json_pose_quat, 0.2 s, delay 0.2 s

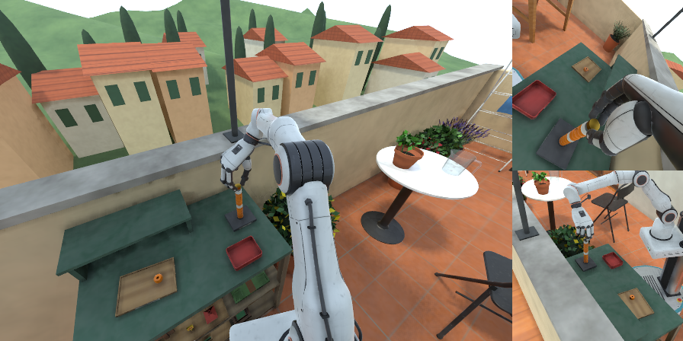R 641 96 1001, 1 1 -100, -37 93 0, 18, tips 21 46 176, 33 87 178, 8 85 178, -15 61 80, -31 59 72. Base. Camera 27 140 1566, 77 -15 -62, -20 -98 0
{"arm": {"position": [0.641, 0.096, 1.001], "rotation": [0.007, -0.187, 0.982, 0.003], "gripper": 0.018, "thumb": [0.021, 0.046, 0.176], "index": [0.033, 0.087, 0.178], "middle": [0.008, 0.085, 0.178], "ring": [-0.015, 0.061, 0.080], "little": [-0.031, 0.059, 0.072]}, "base": [0.000, 0.000, 0.000]}

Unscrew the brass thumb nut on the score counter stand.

{"arm": {"position": [0.641, 0.095, 1.002], "rotation": [-0.003, -0.209, 0.978, 0.002], "gripper": 0.003, "thumb": [0.021, 0.057, 0.173], "index": [0.032, 0.079, 0.176], "middle": [0.008, 0.078, 0.175], "ring": [-0.015, 0.061, 0.079]}}
